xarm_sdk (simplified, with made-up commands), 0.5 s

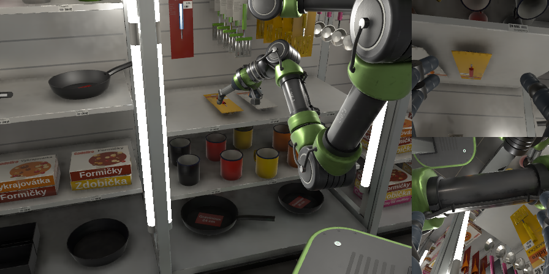R 264 -215 1059, 0 0 -100, 100 0 0, 126, tips 0 -75 146, 12 74 147, -12 74 147. L 532 -173 661, 48 -44 -76, 69 72 2, 93, tips 0 56 146, 12 -54 147, -12 -55 147. Camera 49 881 1108, 44 -78 -45, -87 -49 -1
right.set_servo_cartesian([263.8, -215.3, 1058.9, -179.9, 0.0, 90.0])
right.set_gripper_position(850)
right.move_thumb(0.0, -74.8, 145.6)
right.move_index(11.5, 73.6, 146.7)
right.move_middle(-11.5, 73.6, 146.7)
left.set_servo_cartesian([532.5, -172.7, 661.1, 178.9, 40.8, 135.5])
left.set_gripper_position(629)
left.move_thumb(0.0, 55.7, 145.6)
left.move_index(11.5, -54.5, 146.6)
left.move_middle(-11.5, -55.0, 146.8)

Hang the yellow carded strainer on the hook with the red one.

right.set_servo_cartesian([263.9, -215.5, 1058.9, -179.9, 0.0, 90.0])
left.set_servo_cartesian([533.8, -191.6, 646.3, 179.6, 32.1, 134.7])
left.set_gripper_position(631)
left.move_thumb(0.0, 55.9, 145.6)
left.move_index(11.5, -54.9, 146.6)
left.move_middle(-11.5, -55.1, 146.8)
